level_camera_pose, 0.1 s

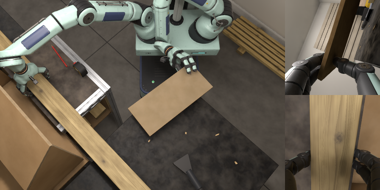R -545 1199 488, 0 100 0, -71 0 -71, 88, tips 0 -57 177, 15 53 178, -15 53 178. L 220 1152 529, 44 -39 -81, -9 88 -47, 3, tips 0 10 175, 15 -11 178, -15 -19 180. Camera 2164, -1 94 34, 100 1 0
R364800372500600500429500429088t500500500i500500500m500500500 L555788382544461419491588453003t500500500i500500500m500500500

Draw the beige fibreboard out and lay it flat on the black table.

R364800372500600500429500429074t500531495i500472496m500472496 L558793381555464424496589454000t500479490i500521489m500537479
